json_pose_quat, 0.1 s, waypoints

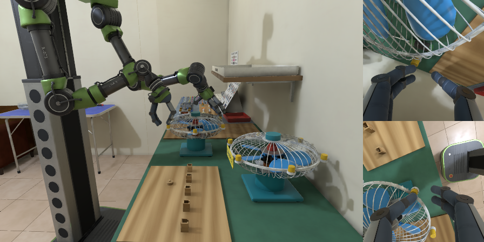R 455 -39 163, 5 0 -100, -99 10 -5, 27, tips 0 -21 143, 12 23 147, -12 23 146. L 684 156 166, 58 5 -82, -37 91 -20, 30, tips 0 24 146, 12 -23 145, -12 -23 147. Base. Camera 764 -911 407, -24 94 -25, 97 24 -3
{"right": {"position": [0.455, -0.039, 0.163], "rotation": [0.018, -0.671, 0.741, -0.016], "gripper": 0.027, "thumb": [0.000, -0.021, 0.143], "index": [0.012, 0.023, 0.147], "middle": [-0.012, 0.023, 0.146]}, "left": {"position": [0.684, 0.156, 0.166], "rotation": [0.301, -0.210, 0.929, -0.041], "gripper": 0.030, "thumb": [0.000, 0.024, 0.146], "index": [0.012, -0.023, 0.145], "middle": [-0.012, -0.023, 0.147]}, "base": [0.000, 0.000, 0.000]}

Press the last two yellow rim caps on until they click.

{"right": {"position": [0.450, -0.041, 0.153], "rotation": [-0.001, -0.671, 0.742, -0.001], "gripper": 0.034, "thumb": [0.000, -0.028, 0.148], "middle": [-0.012, 0.022, 0.146]}, "left": {"position": [0.679, 0.155, 0.156], "rotation": [0.287, -0.210, 0.934, -0.027], "gripper": 0.031, "thumb": [0.000, 0.025, 0.147], "index": [0.012, -0.023, 0.149]}}
